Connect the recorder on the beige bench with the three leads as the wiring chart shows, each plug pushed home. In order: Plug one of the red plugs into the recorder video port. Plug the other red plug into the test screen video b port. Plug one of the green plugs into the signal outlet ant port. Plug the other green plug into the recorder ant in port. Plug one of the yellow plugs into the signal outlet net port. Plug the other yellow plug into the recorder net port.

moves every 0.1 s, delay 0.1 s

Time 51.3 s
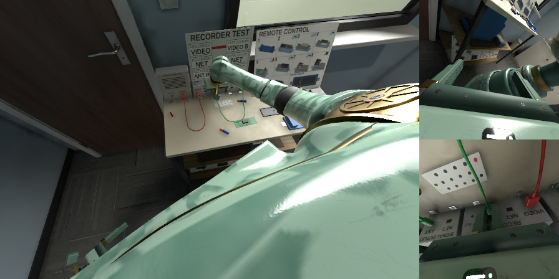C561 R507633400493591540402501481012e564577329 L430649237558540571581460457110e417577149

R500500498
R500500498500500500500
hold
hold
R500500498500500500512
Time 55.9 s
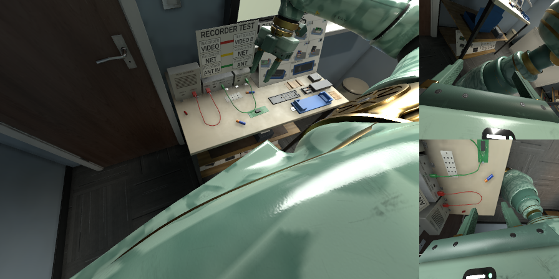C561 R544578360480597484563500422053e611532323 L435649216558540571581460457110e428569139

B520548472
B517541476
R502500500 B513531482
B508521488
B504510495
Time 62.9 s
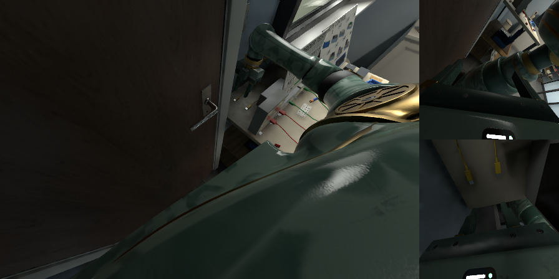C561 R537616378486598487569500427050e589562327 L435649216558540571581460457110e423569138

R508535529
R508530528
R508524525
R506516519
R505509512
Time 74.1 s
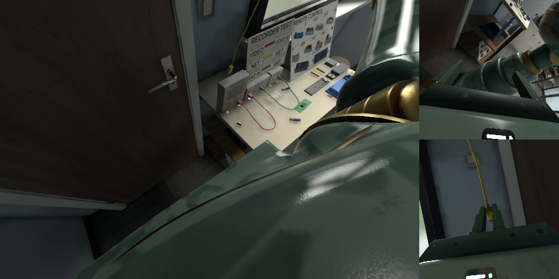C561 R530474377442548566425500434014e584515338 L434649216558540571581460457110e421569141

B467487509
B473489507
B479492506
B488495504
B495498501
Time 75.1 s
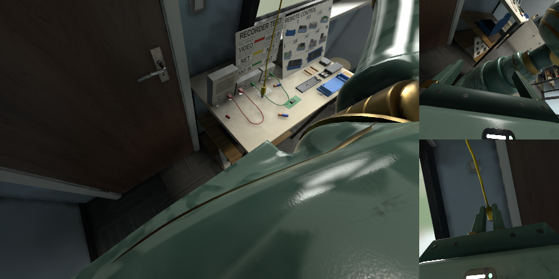C561 R529474377443548566425500434014e586515336 L435649216558540571581460457110e422569139

B478477511
B474473512
B472470514
B471469514
B470468515
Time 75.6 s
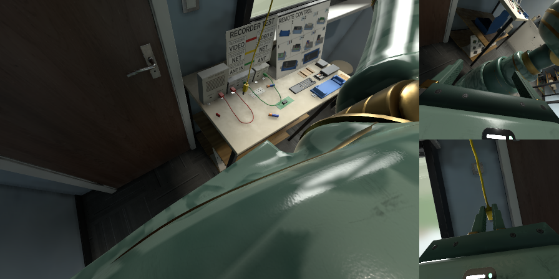C561 R530474377443548566425500434014e584515337 L434649216558540571581460457110e420569140

B469467515
B469468515
B471470514
B473471513
B476474512
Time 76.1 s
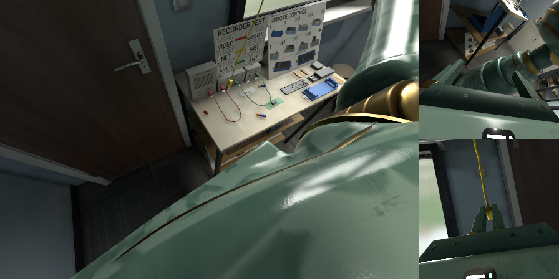C561 R529474377442548566425500434014e585515337 L435649216558540571581460457110e421569140

B479478510
B482482508
B486486507
B491491504
B496495502
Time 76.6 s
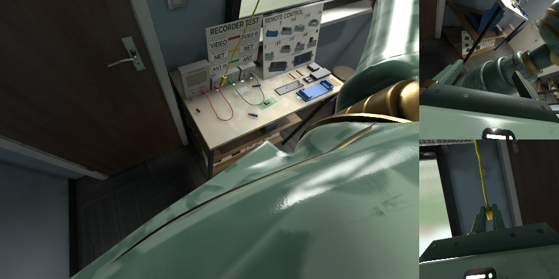C561 R529474377442548566425500434014e586515337 L434649216558540571581460457110e422569139

B499495502
B498489504
B495480507
B493472511
B492467513
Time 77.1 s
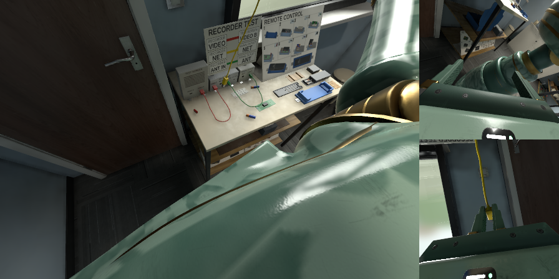C561 R529474377443549566425500434014e586515336 L435649216558540571581460457110e422569139

B492463515
B492462515
B492463514
B492467512
B494475509
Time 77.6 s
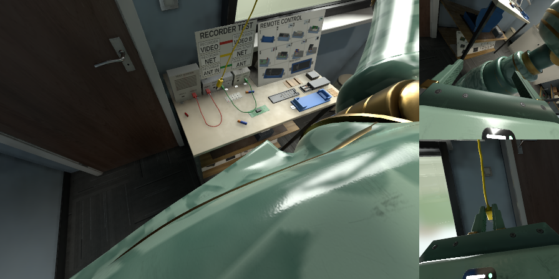C561 R529474377442548566425500434014e585515335 L434649216558540571581460457110e421569138

B496483507
hold
hold
hold
hold
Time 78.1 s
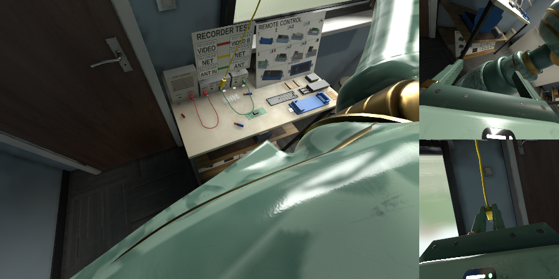C561 R529474377443548566425500434014e587515337 L435649216558540571581460457110e424569139

hold
hold
hold
hold
hold
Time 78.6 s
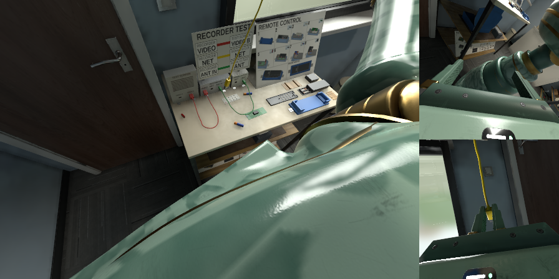C561 R529474377443548566425500434014e587515337 L435649216558540571581460457110e424569139

hold
hold
hold
hold
hold
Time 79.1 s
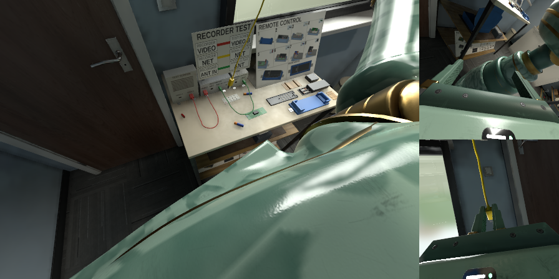C561 R529474377443548566425500434014e587515336 L435649216558540571581460457110e424569139

hold
hold
hold
hold
hold
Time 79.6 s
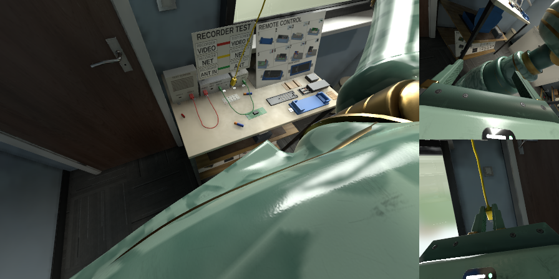C561 R529474377443548566425500434014e587515336 L435649216558540571581460457110e423569139

hold
hold
hold
hold
hold
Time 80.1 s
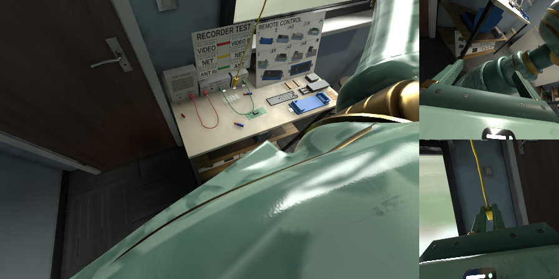C561 R529474377443548566425500434014e586515336 L435649216558540571581460457110e423569139

hold
hold
hold
hold
hold
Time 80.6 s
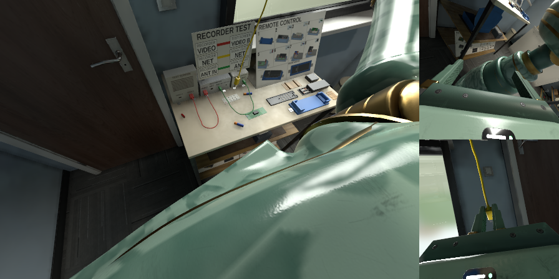C561 R529474377443548566425500434014e586515336 L435649216558540571581460457110e423569139

hold
hold
hold
hold
hold
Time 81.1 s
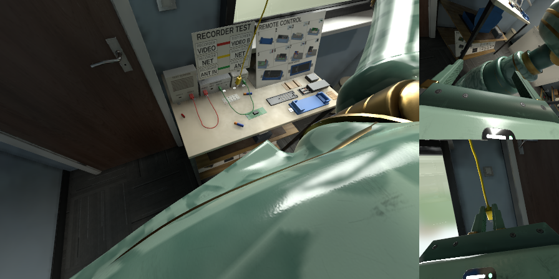C561 R529474377443548566425500434014e586515336 L435649216558540571581460457110e423569139

hold
hold
hold
hold
hold
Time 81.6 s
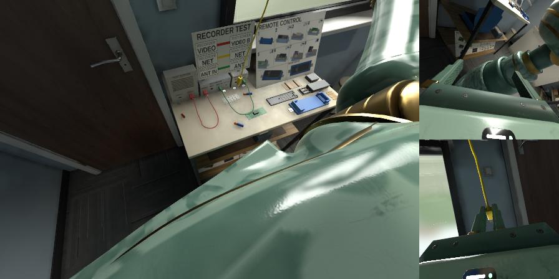C561 R529474377443548566425500434014e586515336 L435649216558540571581460457110e423569139

hold
hold
hold
hold
hold
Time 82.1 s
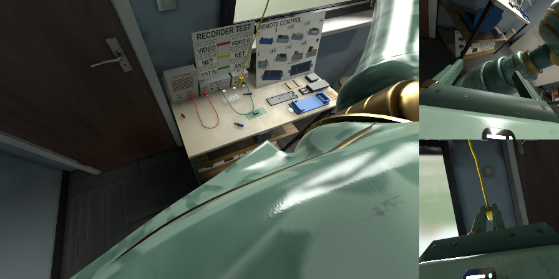C561 R529474377443548566425500434014e586515336 L435649216558540571581460457110e423569139

hold
hold
hold
hold
hold
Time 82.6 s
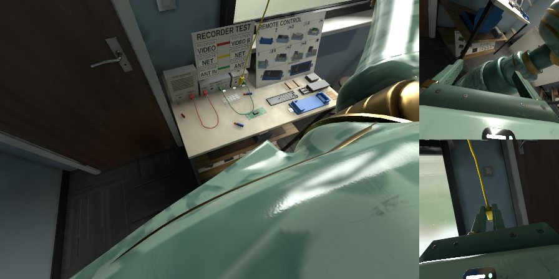C561 R529474377443548566425500434014e586515336 L435649216558540571581460457110e423569139

hold
hold
hold
hold
hold
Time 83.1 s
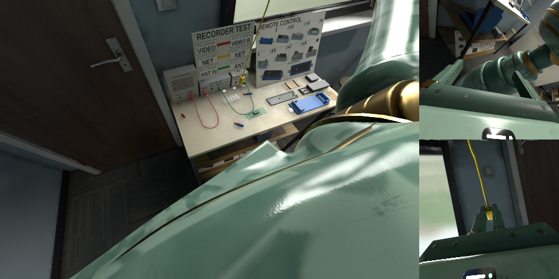C561 R529474377443548566425500434014e586515336 L435649216558540571581460457110e423569139

hold
hold
hold
hold
hold
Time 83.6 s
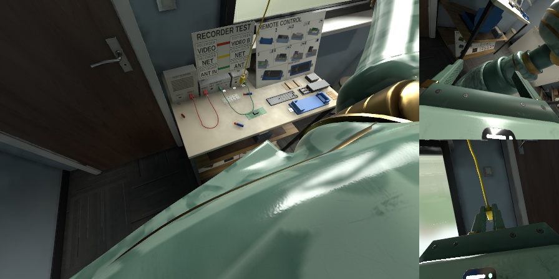C561 R529474377443548566425500434014e586515336 L435649216558540571581460457110e423569139

R494505498499501499500
R488511495498502498500
R482517493497502497500
R476521491495502496500
R471523490495503496500
